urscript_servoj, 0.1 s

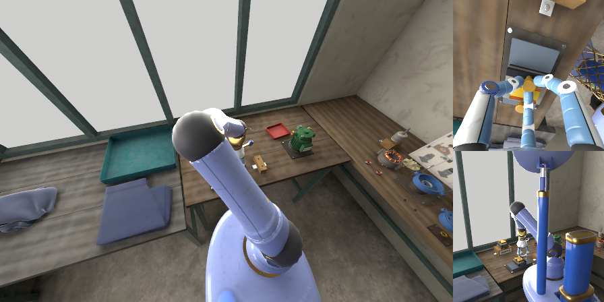R joints -55 40 -58 122 50 46 151, 441 57 86, 1 0 -100, -100 9 -1, 20, tips 0 -17 146, 16 9 146, -16 9 147. Torso joints 538. Base. Camera 14 143 755, 61 -7 -79, -11 -99 0
servoj([-0.9672, 0.7000, -1.0160, 2.1213, 0.8677, 0.8079, 2.6273])
rq_move(219)
set_thumb([0.000, -0.017, 0.146])
set_index([0.016, 0.009, 0.146])
set_middle([-0.016, 0.009, 0.147])
set_torso([0.538])
set_base([0.000, 0.000, 0.0000])

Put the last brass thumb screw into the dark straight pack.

servoj([-0.9779, 0.7275, -1.0392, 2.1161, 0.8935, 0.8340, 2.7560])
rq_move(216)
set_thumb([0.000, -0.018, 0.146])
set_index([0.017, 0.010, 0.146])
set_middle([-0.016, 0.009, 0.146])
